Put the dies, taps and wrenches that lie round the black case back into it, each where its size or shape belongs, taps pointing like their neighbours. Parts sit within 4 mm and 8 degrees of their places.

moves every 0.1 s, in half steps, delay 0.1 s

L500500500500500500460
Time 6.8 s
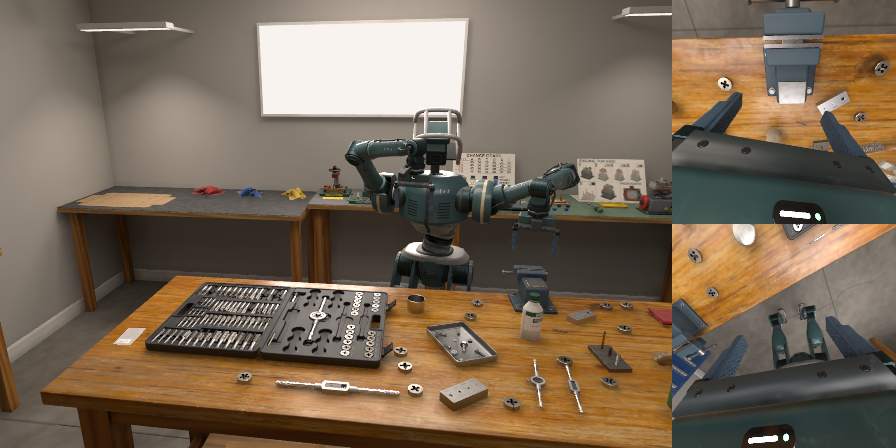C517 R562614665499600500408499539110e516572722 L657642625501600500592499461110e703589684

R495502506 L504494500500500500460
R485506513 L510486498502498501460
R470514525499500497500 L519484498502490501460
R455522538 L526488497503482499464
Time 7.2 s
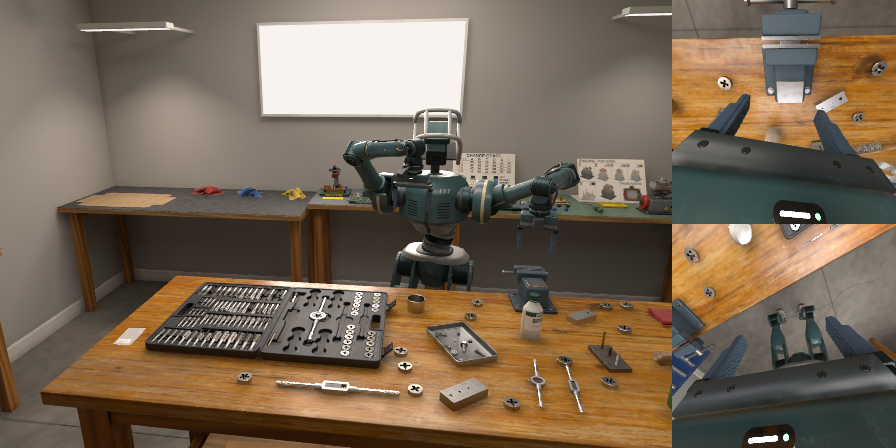C517 R558615668500600499408500539110e511573725 L659639625500600501593500464081e704589685

R439528552500500500500 L530492497504474500500
R427532562e425510561 L535494497505468498500
R422534568e424516572 L538498496505464498500
R419536569e425526575 L538498494507464499500
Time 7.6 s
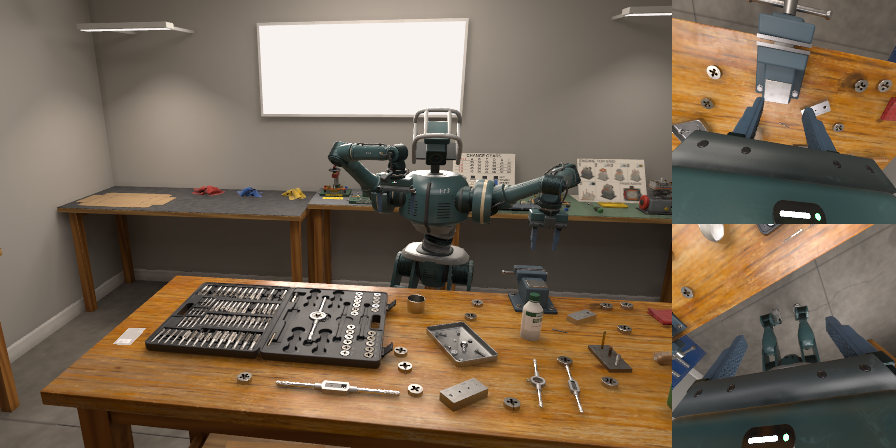C517 R545621679500600499408500539110e499575733 L666638624501600504598500482054e705589686

R420538568e430534575 L536498495507464499500
R419538569e435538577 L536500495507464499500
R419536569e441544583 L538500496506464501500
R419536569e449550586 L538500494506464501500
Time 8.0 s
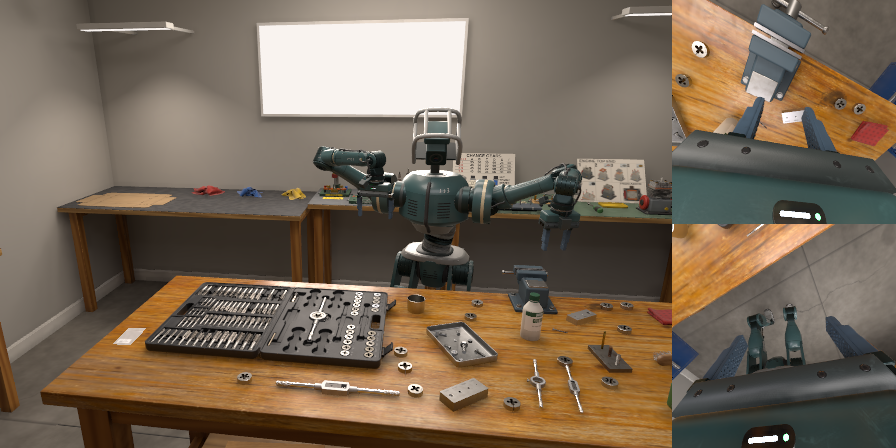C517 R528630694500600499408501539110e483582750 L674638624499600509600500510054e706590686

R422536568 L536500495506464501500
R420538568 L536500495506464501500
R420538568 L538500496506464501500
R419536569 L538500496506464501500
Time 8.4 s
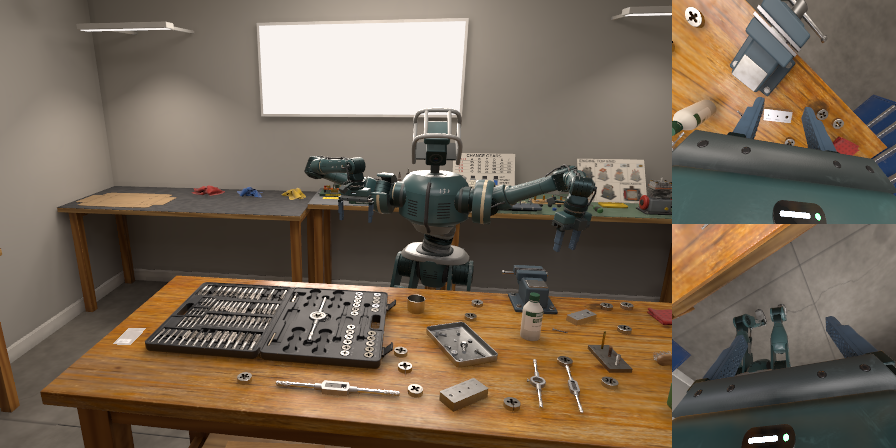C517 R510638709501600499408501539110e472594769 L682638623494599513593500537054e707591687

R423534567 L537500494505464503500
R431532559 L536500495505464503500
R442528550 L538502496505464503500
R451522541 L538500494505464504500
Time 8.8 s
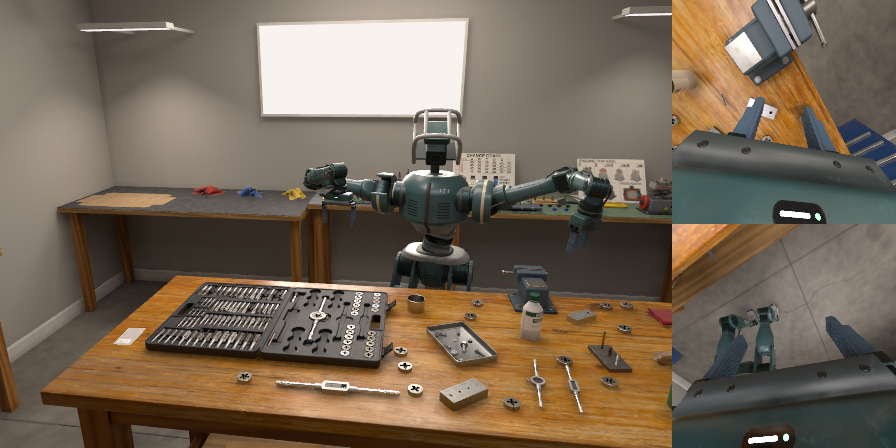C517 R495645723501600499408501539110e469611788 L690638622489598515579500561054e708593687

R463516531 L537500494505464504500
R476510522 L536500495505464504500
R486506511 L538500496505464504500
L538500494504464506500
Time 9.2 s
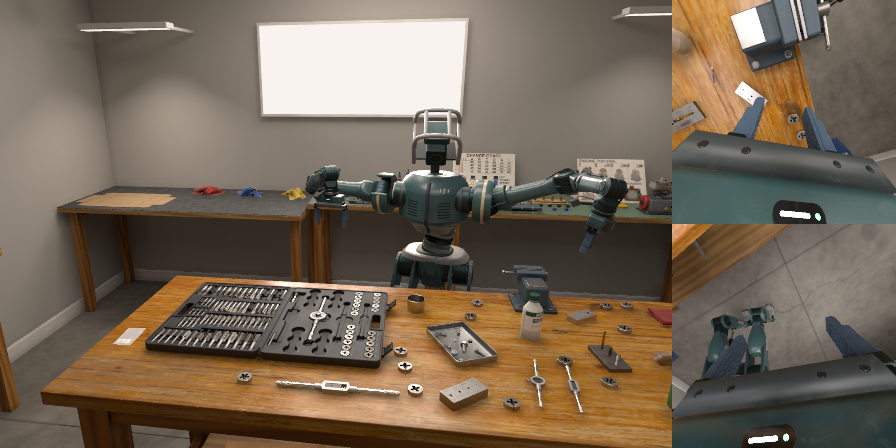C517 R488649729501600500408501539110e470619796 L698638621481597514560500580054e709595687

L537502494504464506500
R500500500 L536502495502464505500
L538504496502464505500
L538504496502464505500
